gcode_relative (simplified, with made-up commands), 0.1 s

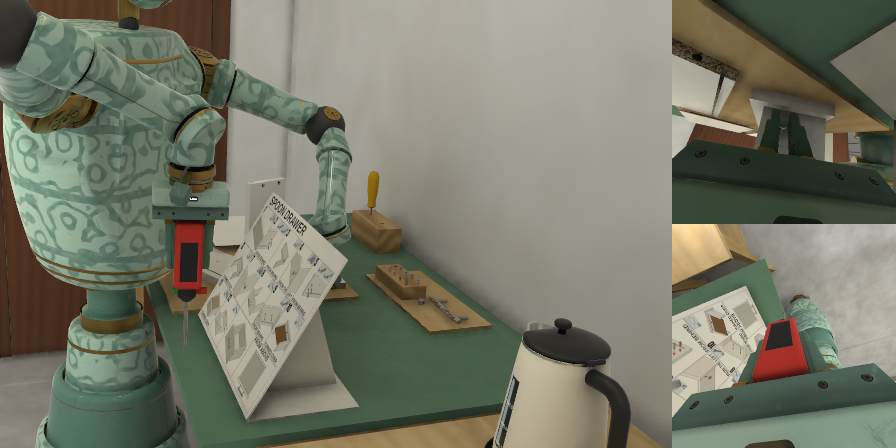R 328 -272 250, -6 5 -100, -85 -53 2, 42. L 284 215 52, -63 30 -71, -43 -90 0, 12. Base. Camera 868 -1243 644, -29 92 -28, 95 32 7

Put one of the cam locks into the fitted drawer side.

T1 G91 G1 X0.0 Y0.0 Z0.0 A0.0 B0.0 C0.0 S31.9
T2 G91 G1 X-1.5 Y0.3 Z0.0 A0.0 B0.0 C0.0 S0.0
